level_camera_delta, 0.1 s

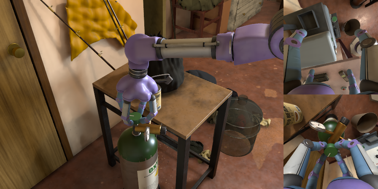R -54 639 698, -10 99 -1, -50 -6 -86, 43, tips 0 -30 179, 30 1 177, 0 32 179, -32 0 179. L -165 518 65, 0 100 0, 22 0 97, 195, tips 0 110 179, 110 0 179, 0 -110 179, -110 0 179. Camera 1410, -3 61 79, 100 5 0

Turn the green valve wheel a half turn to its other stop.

R498498500501487501485t500517492i480495491m501475487r524503487 L500500500
